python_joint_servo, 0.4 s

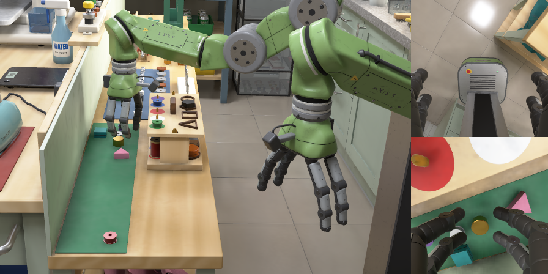R joints 55 17 24 57 139 121 44, 365 -601 52, 0 0 -100, 77 63 0, 35, tips 18 -26 147, 18 25 146, -18 26 147, -18 -26 147. L joints -27 -35 80 68 120 147 -122, 387 38 162, 0 0 -100, 0 -100 0, 126, tips 18 74 147, 18 -74 147, -18 -74 147, -18 74 147. Torso joints 767. Base. Camera 1023 626 636, -55 -74 -40, -81 58 4
right.servo_j([0.958, 0.290, 0.424, 0.991, 2.421, 2.112, 0.774])
right.gripper.move(0.035)
right.move_thumb(0.018, -0.026, 0.147)
right.move_index(0.018, 0.025, 0.146)
right.move_middle(-0.018, 0.026, 0.147)
right.move_ring(-0.018, -0.026, 0.147)
left.servo_j([-0.478, -0.609, 1.390, 1.180, 2.103, 2.569, -2.132])
left.gripper.move(0.126)
left.move_thumb(0.018, 0.074, 0.147)
left.move_index(0.018, -0.074, 0.147)
left.move_middle(-0.018, -0.074, 0.147)
left.move_ring(-0.018, 0.074, 0.147)
torso.move(0.767)
base.move(0.000, 0.000, 0.000)

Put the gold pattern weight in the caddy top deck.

right.servo_j([0.959, 0.289, 0.408, 0.994, 2.442, 2.078, 0.793])
right.gripper.move(0.036)
right.move_index(0.018, 0.026, 0.147)
right.move_middle(-0.018, 0.025, 0.147)
left.servo_j([-0.478, -0.608, 1.390, 1.178, 2.103, 2.570, -2.132])
